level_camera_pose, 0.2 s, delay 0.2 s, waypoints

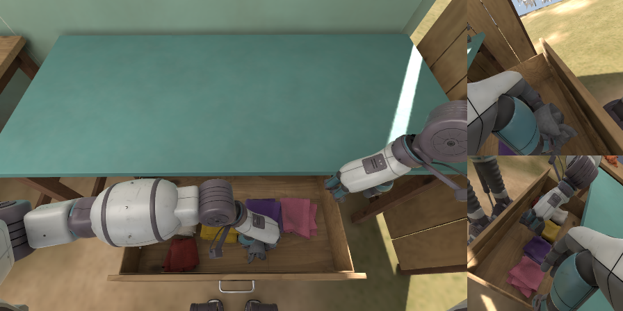R 306 553 204, 25 97 0, -97 25 1, 43, tips 21 26 153, 30 90 154, 6 90 154. L 70 718 107, -3 99 -15, -100 -3 -1, 20, tips 22 -35 153, 30 -73 154, 6 -77 154. Base. Head 0 60. Camera 1439, 0 87 50, 100 0 0
R577638301525597500403525501043t500500500i500500500m500500500 L518679277497599485400497499020t500500500i500500500m500500500 B500500500 E500500

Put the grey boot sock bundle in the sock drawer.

R576638301525597500403525501043t500499500m500500499 L520695274498599485400498500005t500495499i500502499m500502499 E500501
